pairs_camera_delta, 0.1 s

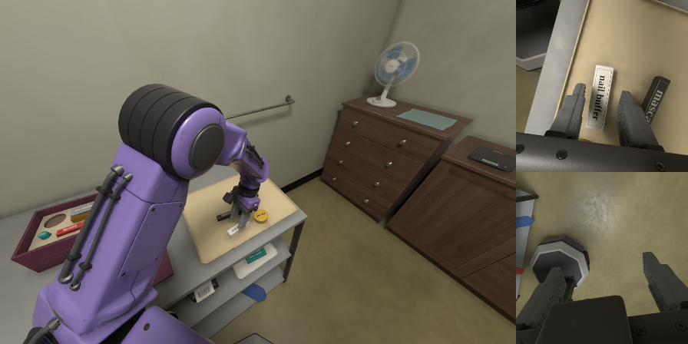R 606 142 286, 0 76 65, 92 26 -31, 94. L -72 172 615, -29 86 41, -64 -50 59, 39. Base. Camera 596, 0 -76 -65

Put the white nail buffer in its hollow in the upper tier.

R: position x=+0 y=+0 z=+0 | L: position x=+0 y=+3 z=+3 rotation rx=+0.1 ry=+0.0 rz=-0.1 | base forward=+0 left=+0 turn_left=+0.0
